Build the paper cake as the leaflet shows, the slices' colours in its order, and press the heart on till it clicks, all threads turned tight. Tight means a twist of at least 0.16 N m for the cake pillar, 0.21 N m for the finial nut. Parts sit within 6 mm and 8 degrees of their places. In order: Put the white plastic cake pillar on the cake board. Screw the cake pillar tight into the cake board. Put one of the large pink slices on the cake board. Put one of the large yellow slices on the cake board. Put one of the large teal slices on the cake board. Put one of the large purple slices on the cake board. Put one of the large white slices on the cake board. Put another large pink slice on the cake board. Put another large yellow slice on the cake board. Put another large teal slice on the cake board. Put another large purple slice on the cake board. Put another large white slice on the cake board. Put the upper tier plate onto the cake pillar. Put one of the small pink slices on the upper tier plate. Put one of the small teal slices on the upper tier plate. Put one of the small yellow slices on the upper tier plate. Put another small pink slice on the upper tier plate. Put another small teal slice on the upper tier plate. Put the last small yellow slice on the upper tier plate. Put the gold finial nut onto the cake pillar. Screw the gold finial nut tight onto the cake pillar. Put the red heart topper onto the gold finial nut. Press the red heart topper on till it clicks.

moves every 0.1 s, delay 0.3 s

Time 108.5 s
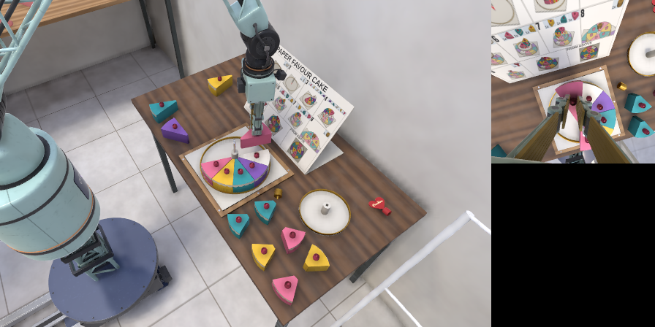C554 R510704438500600500515500401018e452519419

R495523495
R495522495
R496518496
R498515497
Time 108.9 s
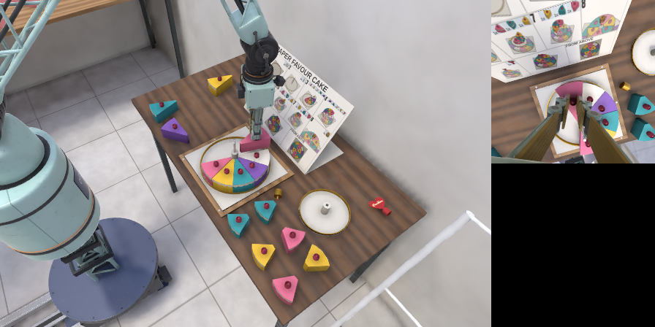C554 R509712437499600500516500401018e457524420

R499512499
R500510500
R500506500
R500504500500500500511
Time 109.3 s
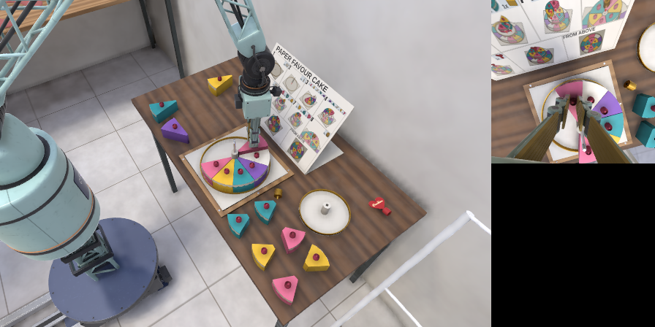C554 R507719436499600500516500401018e460528420

R500502500
hold
hold
hold
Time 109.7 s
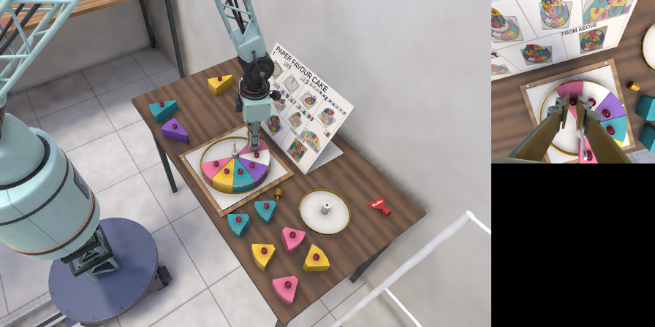C554 R508722436499600500516500401023e462530421

hold
R499494502
R498487506500499500500
R494480515500498500500
R491477525500497500509
R486481538500495500500
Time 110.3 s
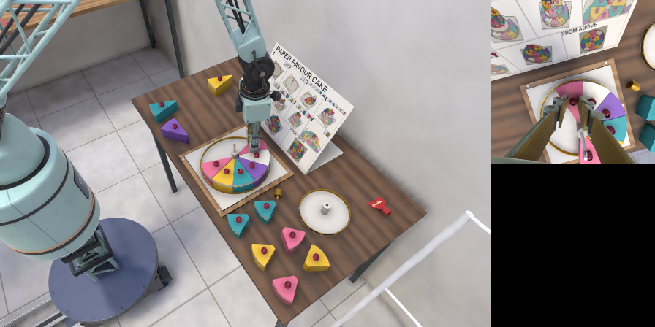C554 R507720437499600500516500401029e460528421

R483486548500494500500
R481491555500493500500
R480493557500493501500
R480495557500493501500
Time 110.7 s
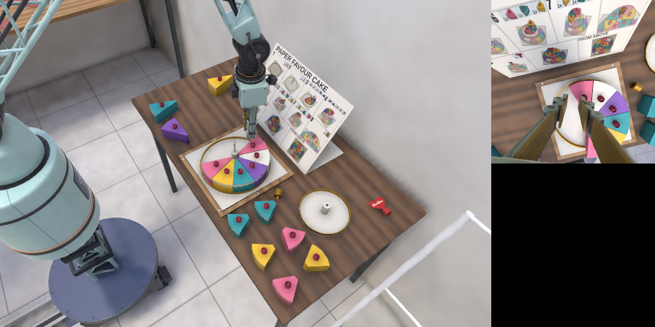C554 R503712449500600500522500402029e451522430

R480497557501493501500
R479499557502493501500
R479501557502493501500
R480504557502493500500
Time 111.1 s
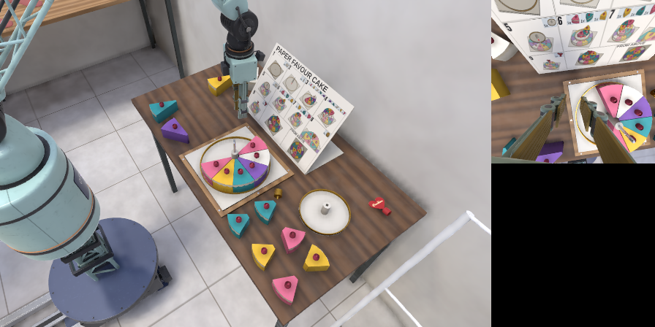C554 R495709473500600498532498405038e443522445

R480506557502493500500
R480508557502494500500
R480509556502494501500
R480511555502493501500
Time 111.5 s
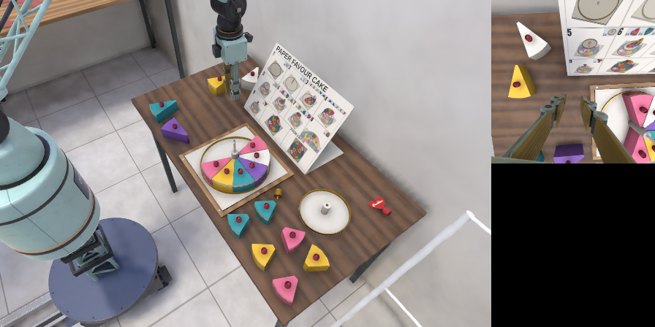C554 R486710497500600498541498409038e436526461

R482510551502493500500
R485508544502495500500
R488506534502496500500
R493504522
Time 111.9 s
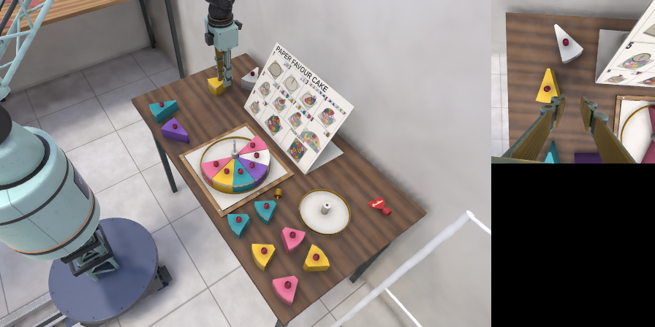C554 R477714520500600498550498413038e430533475

R495504514502498500500
R498502506
R500500502
hold
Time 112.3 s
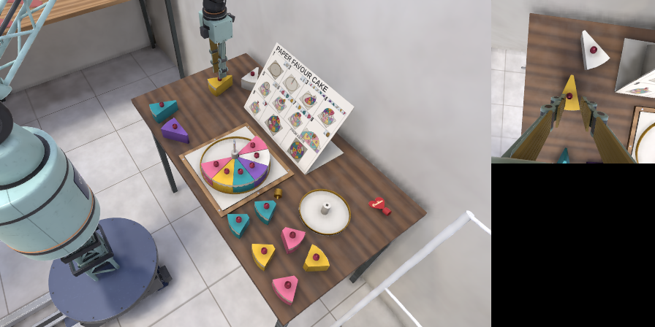C554 R473716533500600498554498416038e427537482

hold
R500506500
R501512500
R501519501
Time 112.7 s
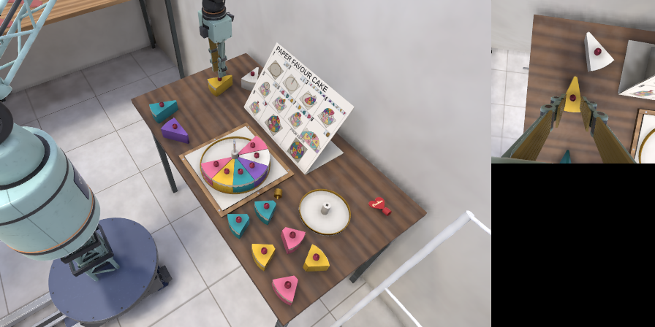C554 R473716534500600499555499416038e427536481

R500520501
R500516500
R500508500501500500500
R500502500
